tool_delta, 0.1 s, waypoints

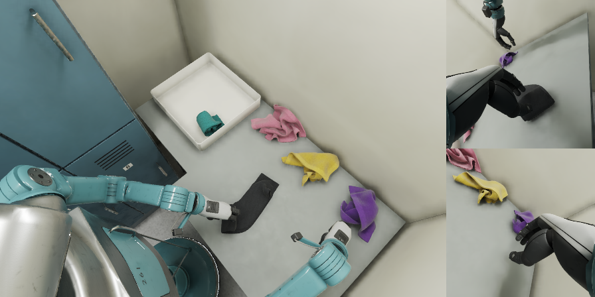R 265 836 87, 0 100 0, 77 0 64, 29, tips 15 25 124, 21 69 125, 4 69 125. L -54 867 155, 14 99 -1, -99 14 5, 32, tips 15 -23 124, 21 -70 125, 4 -70 125. Base. Camera 1744, -6 90 43, 100 7 0

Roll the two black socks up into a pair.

R501501499500500500501t500500500i500500500m500500500 L500503520509500500501t500500500i500500500m500499499 B500500500
